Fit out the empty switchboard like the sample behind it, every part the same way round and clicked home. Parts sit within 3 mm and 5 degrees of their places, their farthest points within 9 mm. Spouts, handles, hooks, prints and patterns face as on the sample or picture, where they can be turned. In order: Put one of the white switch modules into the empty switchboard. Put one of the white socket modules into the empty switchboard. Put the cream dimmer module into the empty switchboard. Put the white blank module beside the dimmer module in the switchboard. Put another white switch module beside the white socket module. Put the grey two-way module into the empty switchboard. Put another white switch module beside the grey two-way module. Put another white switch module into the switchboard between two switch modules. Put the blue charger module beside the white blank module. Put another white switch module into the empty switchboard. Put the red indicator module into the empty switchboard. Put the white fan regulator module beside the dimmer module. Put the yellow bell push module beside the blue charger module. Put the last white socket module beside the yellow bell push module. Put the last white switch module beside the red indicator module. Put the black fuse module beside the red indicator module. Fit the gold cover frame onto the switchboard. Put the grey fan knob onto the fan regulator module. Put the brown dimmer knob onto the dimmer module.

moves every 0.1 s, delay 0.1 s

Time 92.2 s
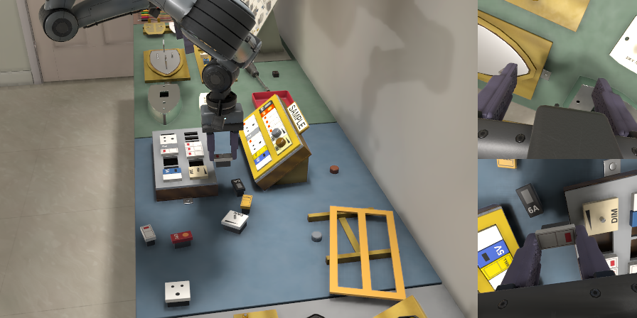C533 R492676532500600500401500487043e495571463 L459661676507599516536512407094e375626631

R469500552500498501500e521523554
R471501548e516521554
R473501545500499500500e515513556
R478502536e512505551
R483504528500499500500e506506539
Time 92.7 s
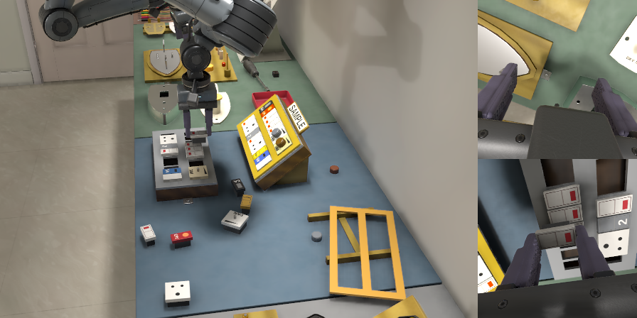C533 R476676559500600500401500484043e506582493 L459661676506599516536512407094e375625631

R490506517e501507522
R495506508e499505509
R498504502e499502502
hold
R500500500
